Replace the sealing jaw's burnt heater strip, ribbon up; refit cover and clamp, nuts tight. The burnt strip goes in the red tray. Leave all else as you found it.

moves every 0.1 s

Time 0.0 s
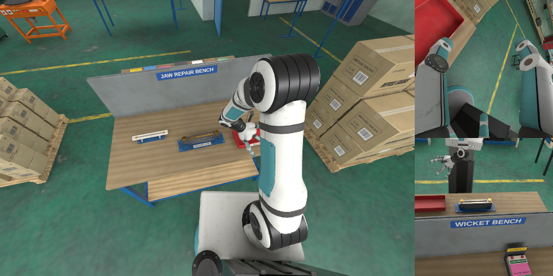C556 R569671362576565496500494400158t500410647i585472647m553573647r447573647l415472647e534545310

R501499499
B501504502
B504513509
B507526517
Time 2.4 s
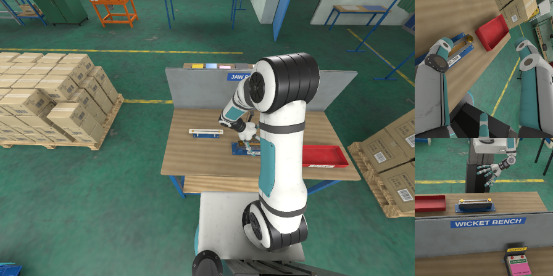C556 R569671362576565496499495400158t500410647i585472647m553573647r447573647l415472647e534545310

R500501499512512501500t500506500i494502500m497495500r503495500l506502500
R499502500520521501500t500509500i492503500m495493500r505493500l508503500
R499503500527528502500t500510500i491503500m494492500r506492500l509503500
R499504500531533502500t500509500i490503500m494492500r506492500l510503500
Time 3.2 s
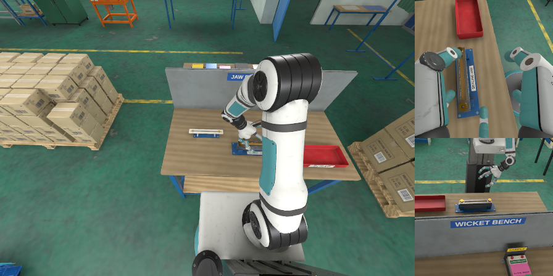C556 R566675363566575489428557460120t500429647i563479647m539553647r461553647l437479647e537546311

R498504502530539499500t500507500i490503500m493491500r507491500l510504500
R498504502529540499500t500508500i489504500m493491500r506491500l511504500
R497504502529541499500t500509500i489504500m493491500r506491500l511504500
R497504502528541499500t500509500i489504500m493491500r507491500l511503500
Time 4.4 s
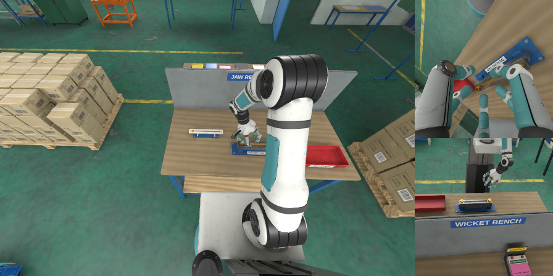C556 R560681369540590482530506595048t500464646i529491646m518524646r482524646l471491646e541547314

R497501506520547498500t500501500i497501499m498497499r502497499l503501499
R497501506519547499500t500505498i489503496m494491496r507491496l511503496
R496500506519547499500t500502500i500500501m500500501r500500501l500500501
R496500507518548499500t500504500i502499501r499502501l498499501
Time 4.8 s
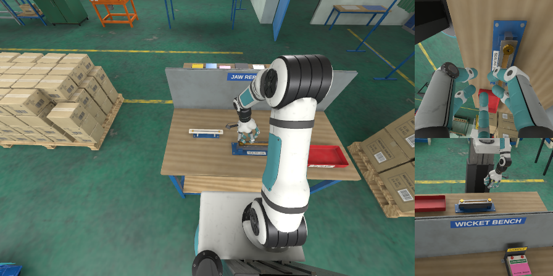C556 R558682372529594483584483551038t500469646i524492645m515520645r485520645l476492645e543547314

R497501508516549500500t500503501m503504502r497504502
R497502509515550501500t500504499i495502498m497495498r503496498l505502498
R497503510514550501500t500501500i501500500m501501500r499501500l499500500
R496504510513550501500
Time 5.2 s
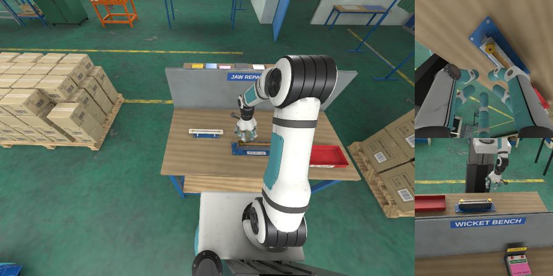C556 R556683377517598487596481478038t500472646i525492645m516521646r485521646l475492645e546548315

R496505511513550502500m502503501
R497505512512551503500
R498506512510550504500
R498506512509545504500
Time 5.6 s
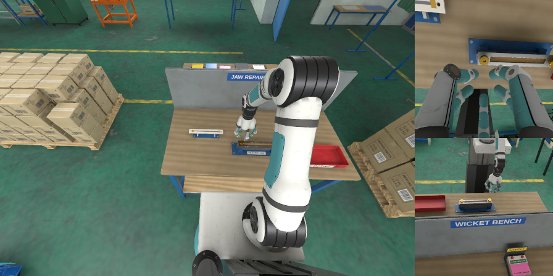C556 R554686382505600495556493417041t500471646i527491646m517523647r483523646l473491646e548549316

R499505510507538504500
R500503507505528503500
R500502504503518502500
R500500501501508501500
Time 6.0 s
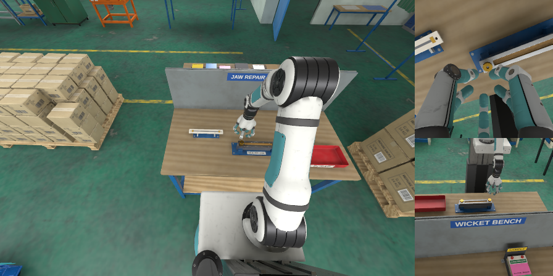C556 R553688386500600500522500402041t500471646i527491646m517523647r483523646l473491646e549550317

hold
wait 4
R501499498
hold
R501499498
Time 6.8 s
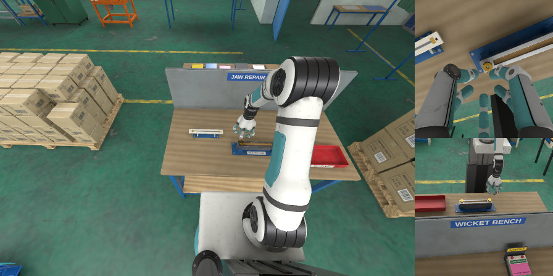C556 R553688385500600500522500402041t500471646i527491646m517523647r483523646l473491646e550550317

hold
hold
R502506498501501500500
R504515497
R506526495500502501500
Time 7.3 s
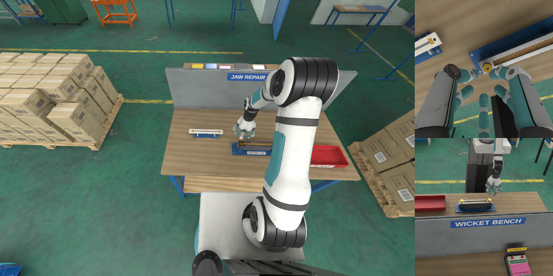C556 R554691385500600500521500402041t500471646i527491646m517523647r483523646l473491646e550551318

R507532495500502501500
R506532495500502500500
R504527497
R501522498
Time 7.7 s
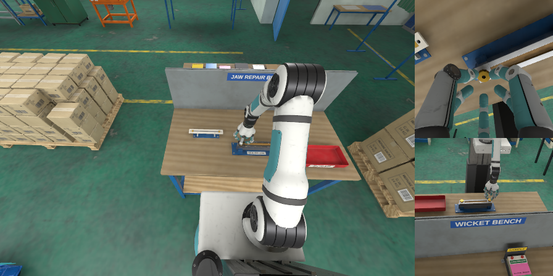C556 R556704384500600500519500402041t500471646i527491646m517523647r483523646l473491646e552558325

R500518499
R500514499
R501512499
hold
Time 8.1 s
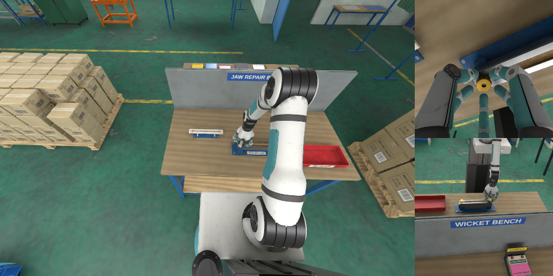C556 R556711384500600500519500402041t500471646i527491646m517523647r483523646l473491646e552562329

R501502499
hold
hold
R500498499500499500500t500501500i499500500m499499500r501500500l501500500
R500499499500498500500t500504500i496501500m497496500r503497500l504501500
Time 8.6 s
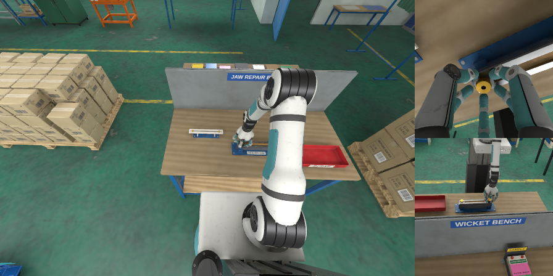C556 R556712384500600500519500402041t500471646i527491646m517523647r483523646l473491646e552563329

R501499499500498500500t500508500i493502500m495493500r505494500l507502500
R501499499500498500500t500510500i490503500m497496500r506491500l510503500
R501499499500497500500t500504500i496501500m497496500r502496500l504501500
R500499499500495500500t500502500i496502500m497496500r502496500l504502500
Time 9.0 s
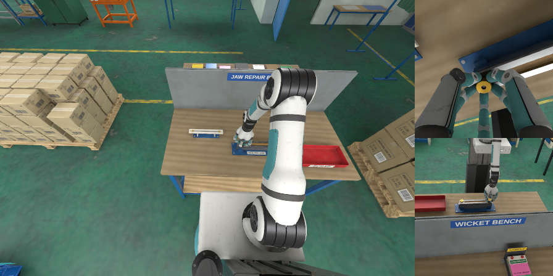C556 R556712384500600500523500403027t500479647i520493647m513518647r488517647l479493647e552563329

R501499498500487500500t500504498i495502497m496495497r503495497l506502497
R501499499500477500500t500512494i484505491m490487491r510487491l516506491
R501500499500464500500t500515491i479506487m488483487r513484487l521508487
R501499499501454500500i480505488r513485488
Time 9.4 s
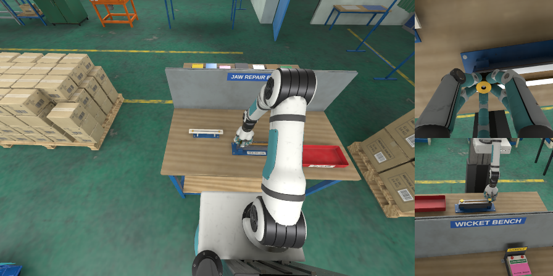C556 R556712384500600500553500415023t500481646i519495646m511516646r488515646l481493646e552563329

R501498499501449501500t500515492i480504488m488483488r513484488l521509487
R501498499500448500500t500516491i477505486m486481486r514482486l523510485
R501498499500447500500t500518490i474506484m485479484r516480484l525510483
R500498499500447500500t500519488i473506482m484478482r517479482l526511481
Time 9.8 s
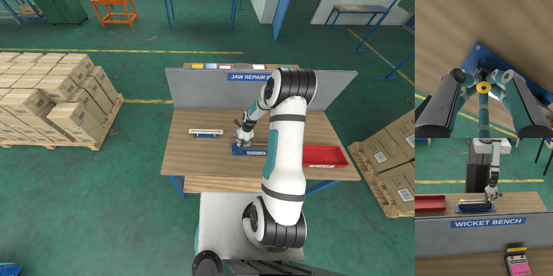C556 R556712384500600500597500475022t500481646i518495646m512515646r489515645l481493646e552563329

R501498499500448500500
R501498499500448500500t500519489r516479483
R501498499500447500500
R501498499500447500500
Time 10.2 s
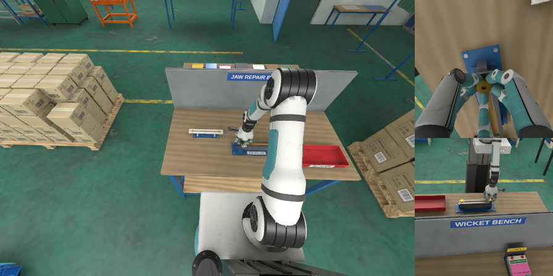C556 R556712384500600500587500549022t500481645i518495645m512515646r489515645l482493646e552563329

R501498499500447500500
R501498499500448500500
R501498499500448500500i473505482l525511482
R501498499500447500500
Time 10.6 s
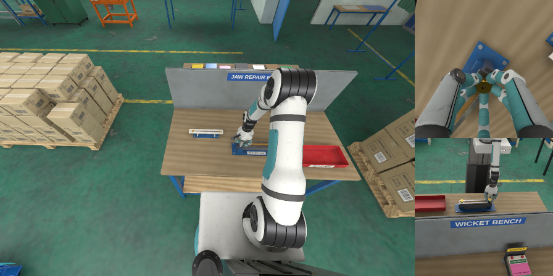C556 R556712384500600500529500596022t500481645i518495645m512515646r489515645l482493646e552563329

R501498499500447500500
R501498499500448500500
R501498499500448500500
R501498499500447500500i473504482m483479482l525512482
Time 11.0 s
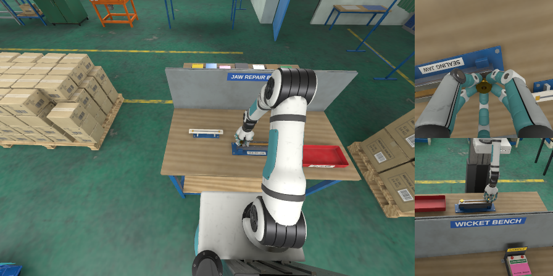C556 R556712384500600500454500589022t500481645i518495645m512515646r489515645l482493646e552563329

R501498499500447500500
R501498499500448500500
R501498499500448500500
R501498499501447500500
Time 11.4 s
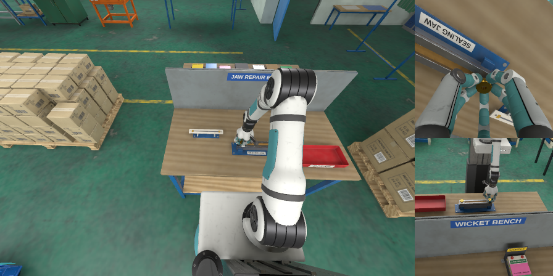C556 R556712384500600500405500532022t500481645i518495645m512515646r489515645l481494646e552563329

R501498499501447500500
R501498499500447500500
R501498499500447500500
R501498499500448500500
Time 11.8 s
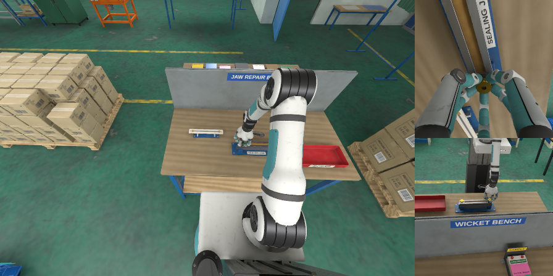C556 R556712384500600500410500456022t500481645i518495645m512515646r489515645l481494646e552563329

R501498498501448500500
R501498498501448500500i473503482m482479482l526511482
R501498499500457500500
R501498499500477500500
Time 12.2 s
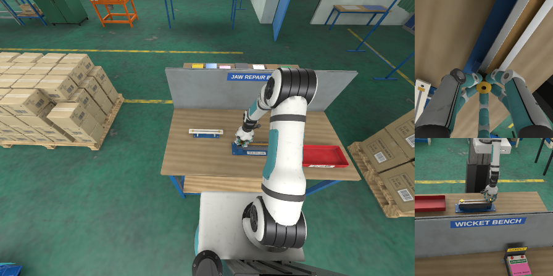C556 R556712384500600500461500408022t500481646i518494645m512515646r489515645l481494646e552563329

Rt500517490i475502485m483481484r515481485l524510484
Rt500513493i480500489m487486489r511485490l518508489
R501498499500500500500
Rt500507496i489500494m492492494r506492495l511505494
R501498499500501500500t500501499i499500499m499499499r501499499l502501499
R501498499500503500500t500500499i500501500m501500500r500500499l500500499
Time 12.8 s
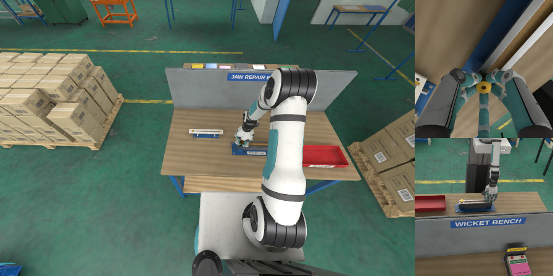C556 R556711384500600500466500406024t500480646i519494646m512516646r488516646l480493646e552563329

R501499499500504500500t500500499i500500499r500500499l500500499
R501499499500513500500t500500499i500500499m500500499r500500499l500500499
R500499499500533500500t500499500i501499500
R500499499500548500500t500497500i503499500m501503499r498502500l497499500
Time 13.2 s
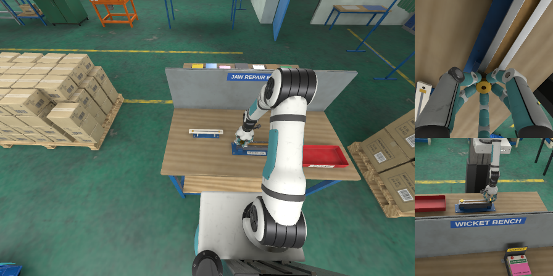C556 R556711384500600500445500417027t500478646i520494645m514517646r488518646l479493646e552563329

R501499499500554500500t500497500
R501499499500554500500t500498500m501502500l498499500
R501499499500554500500l499500500
R500499498500555500500t500499501i501500501m501501501r499501501l499500501
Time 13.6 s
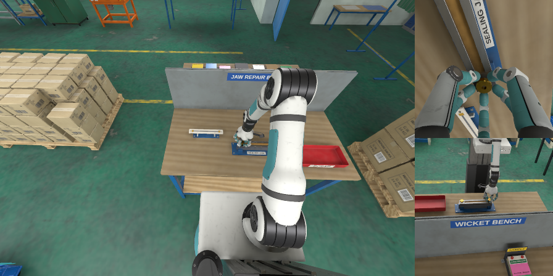C556 R556711384500600500402500480032t500476646i523493645m515519645r486519646l477492646e552563329

R500499498500555500500i502499501m501502501
R500499499500554500500r499501501
R501499499500554500500t500499500l499500500
R501500499500554500500
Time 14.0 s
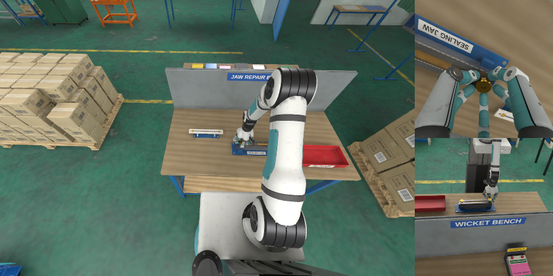C556 R556711384500600500418500557035t500475646i524492646m515521646r485520647l476492647e552562329

R501500499500555500500
R501499499500555500500
R501499499500554500500
R501499499501554500500
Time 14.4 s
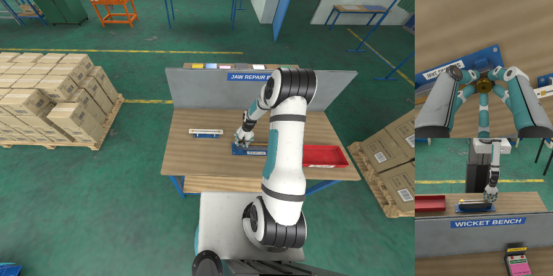C556 R556711384500600500483500599035t500474646i524492646m515521646r485520647l475492646e552563329

R500499499501554500500
R500499499500555501500
R501499499500555501500
R501499499500554500500
